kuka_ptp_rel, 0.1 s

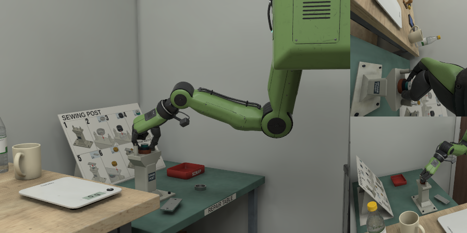R joints 2 17 110 -64 -25, 520 -303 965, 21 -52 -83, 94 35 2, 17, tips 15 23 125, 15 68 126, 7 44 74, -10 40 66. Torso joints 840. Base. Camera 161 1093 1265, 18 -97 -14, -98 -18 -2

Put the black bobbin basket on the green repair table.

PTP_REL {A1 0.05, A2 -0.04, A3 -0.07, A4 0.00, A5 -0.05}
GRIP(0.2)
SET_thumb({thumb_x 1.0, thumb_y 4.3, thumb_z -1.1})
SET_index({index_x 1.0, index_y -4.5, index_z -1.9})
SET_ring({ring_x 0.0, ring_y -1.0, ring_z -1.0})
